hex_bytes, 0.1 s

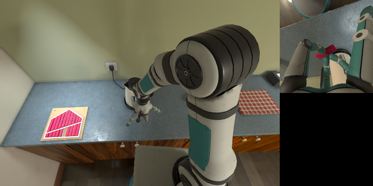R 18 738 376, 3 100 1, -39 0 92, 17, tips 0 -17 133, 110 -36 132, 9 13 133, -9 13 132, -105 -34 136. Base. Camera 905, 0 81 59, 100 0 0

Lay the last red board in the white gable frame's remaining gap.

94E8848178068036EEE7C800800800800800800800800800800800800800800800800800800
